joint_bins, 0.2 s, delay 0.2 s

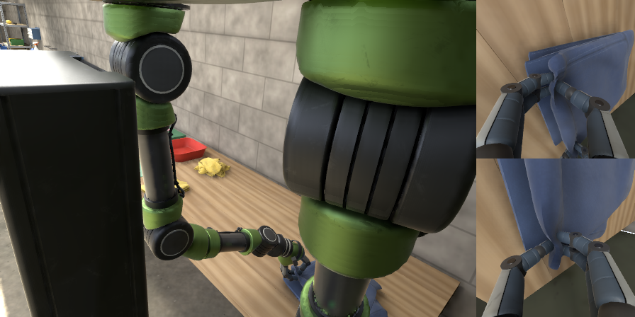R joints -24 15 61 5 -86 31, 544 -40 75, 48 -7 -87, 87 -11 49, 1, tips 0 -9 142, 12 10 145, -12 10 145. L joints -3 -2 73 65 -17 100, 566 162 74, 41 -6 -91, 82 -41 40, 1, tips 0 8 141, 12 -11 145, -12 -12 145. Torso joints 833. Base. Camera -147 -332 850, 58 71 -39, 79 -61 7

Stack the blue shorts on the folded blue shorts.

128 128 128 128 128 128 0 128 128 128 128 128 128 128 128 128 128 128 128 129 128 127 0 128 128 128 128 128 128 128 128 128 128 128 128 128
